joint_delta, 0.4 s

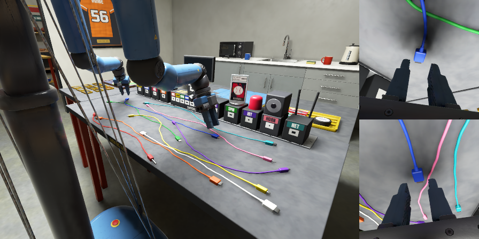R joints -15 1 86 -24 -93 105, 424 -219 56, 0 -43 -90, 100 -1 0, 30. L joints 39 4 83 -1 -62 4, 440 514 56, 31 28 -91, -67 74 0, 30. Torso joints 831. Base. Camera -172 -624 377, 65 65 -39, 71 -71 -1

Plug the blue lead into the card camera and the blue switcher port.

R515502466504532501497 L498517445496543498500 B500500500
